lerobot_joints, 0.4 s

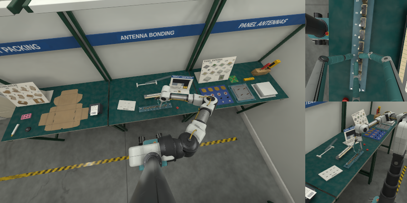R joints 71 51 -96 114 79 -72 91, 464 -172 59, -11 14 -98, 88 -44 -16, 19, tips 0 -16 200, 14 8 200, -14 8 200. Torso joints 458. Base. Camera 39 -18 1160, 41 -6 -91, -16 -99 0
{"j1.pos": 70.6, "j2.pos": 51.1, "j3.pos": -96.1, "j4.pos": 114.4, "j5.pos": 78.7, "j6.pos": -71.7, "j7.pos": 90.7, "grip.pos": 11, "thumb_x.pos": 0.0, "thumb_y.pos": -15.7, "thumb_z.pos": 199.6, "index_x.pos": 13.9, "index_y.pos": 7.8, "index_z.pos": 199.8, "middle_x.pos": -13.8, "middle_y.pos": 8.0, "middle_z.pos": 199.7, "t1.pos": 457.7, "forward.pos": 0.0, "left.pos": 0.0, "turn_left.pos": 0.0}

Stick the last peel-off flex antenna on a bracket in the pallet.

{"j1.pos": 69.8, "j2.pos": 50.8, "j3.pos": -96.4, "j4.pos": 113.6, "j5.pos": 78.0, "j6.pos": -71.1, "j7.pos": 90.4, "grip.pos": 11, "thumb_x.pos": 0.0, "thumb_y.pos": -15.8, "thumb_z.pos": 199.5, "index_x.pos": 14.1, "index_y.pos": 7.8, "index_z.pos": 199.8, "middle_x.pos": -13.7, "middle_y.pos": 7.8, "middle_z.pos": 199.6, "t1.pos": 457.7, "forward.pos": 0.2, "left.pos": 0.0, "turn_left.pos": 0.0}
